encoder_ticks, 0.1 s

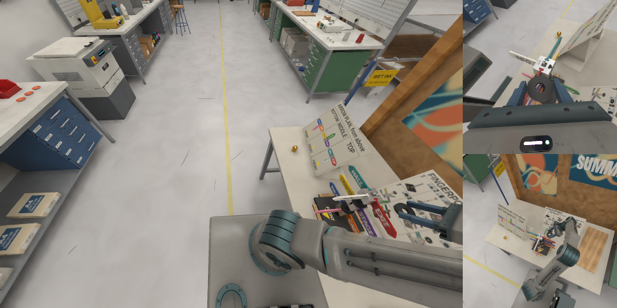R joints 123 40 37 96 16 77 53, 126 -448 315, 61 39 -69, 53 -85 -1, 55. Torso joints 590. Base. Camera -2 145 834, 60 -3 -80, -6 -100 0
3451,2508,2467,3139,2234,2919,2646,55,590,0,0,2048

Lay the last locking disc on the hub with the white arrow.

3433,2505,2472,3159,2256,2879,2665,45,591,0,0,2048
